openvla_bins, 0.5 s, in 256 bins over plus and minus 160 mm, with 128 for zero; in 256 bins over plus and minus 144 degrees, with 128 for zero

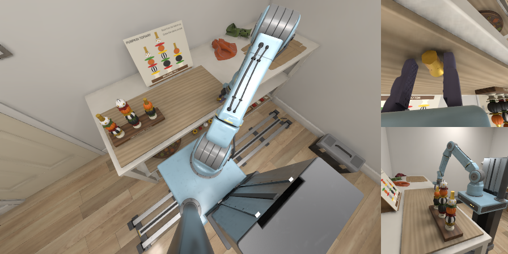R 205 -177 849, -38 42 83, -3 89 -46, 36. Camera 701, 0 -46 -89

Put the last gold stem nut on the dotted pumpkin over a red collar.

126 125 132 128 128 128 128
